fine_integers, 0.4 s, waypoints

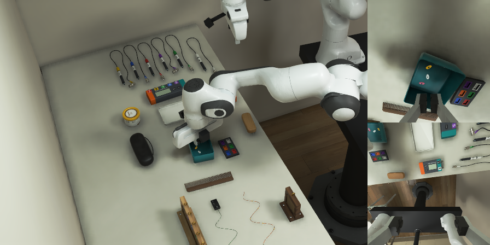R 587 -135 321, 0 0 -100, 0 -100 0, 80. L 796 128 66, 0 0 -100, -93 -37 0, 6. Camera 1005 1431 1570, -8 -68 -73, -98 20 -8
58660,-13541,32087,31414,5,-2,8000,79638,12779,6650,-26025,17592,-16,552

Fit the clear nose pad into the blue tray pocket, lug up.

58668,-13542,32086,31415,4,-2,8000,79878,12908,1701,-26303,17173,-9,776
